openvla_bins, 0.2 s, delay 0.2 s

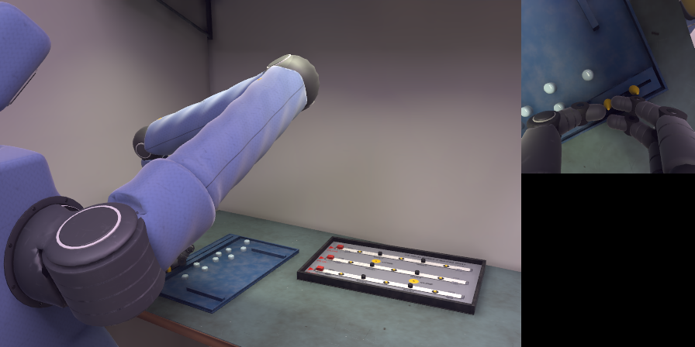R -255 260 1432, 4 97 25, -92 14 -36, 4, tips 0 -15 159, 15 14 161, -15 9 159. Base. Camera 635, -3 -97 -26

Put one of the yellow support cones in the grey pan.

128 127 128 128 128 128 0 128 128 128 128 128 128 128 128 128 128 128 128
